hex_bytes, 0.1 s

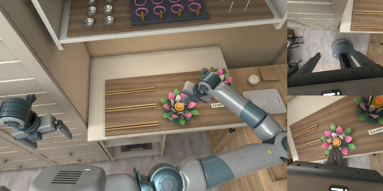R 174 960 522, -24 95 21, 90 29 -31, 4. L -396 798 267, 0 100 0, 97 0 26, 128. Base. Camera 1120, -4 86 50, 100 4 0

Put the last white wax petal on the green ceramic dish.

7FD8518AD800811827F41800800800800800800000800800800
